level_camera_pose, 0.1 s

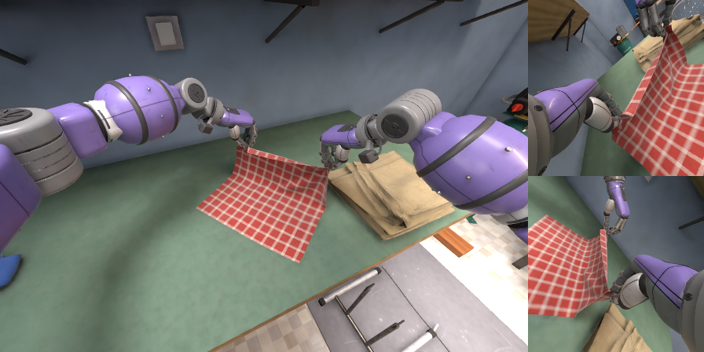R 173 339 423, 10 98 18, -62 -8 78, 0, tips 15 42 123, 21 55 126, 4 56 125, -13 50 122. L -55 357 543, 10 98 18, -86 18 -47, 0, tips 16 -44 123, 21 -58 126, 4 -59 126, -13 -52 121. Base. Head 8 42. Camera 494, 0 67 74, 100 0 0
R543585356510598518438492578000t500500500i500500500m500500500r500500500 L486589386510598518414518453000t500500500i500500500m500500500r500500500 B500500500 E500500

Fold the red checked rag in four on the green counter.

R541584352508599514437494578000t501512494i499490496m500496498r500500499 L484589382508599515413514454000t501490496i499510497m500506498
